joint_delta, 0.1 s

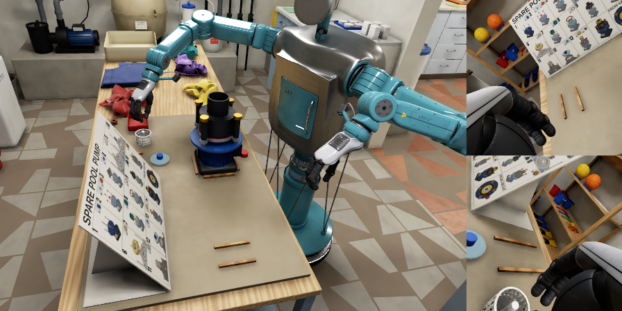R joints 110 49 -115 82 93 -33 9, 649 -277 112, 7 3 -100, 90 43 8, 16, tips 15 31 124, 24 63 126, 6 62 125. L joints 135 94 -109 129 77 -74 37, 432 391 214, 0 0 -100, -100 0 0, 31, tips 15 -24 124, 24 -70 126, 6 -70 125. Torso joints 245. Base. Camera 995 765 735, -48 -65 -59, -83 56 7

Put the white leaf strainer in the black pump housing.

R494494500494497505502501t500500500i500500499m500500500 Lt500500500i500500500m500501500 B500500500
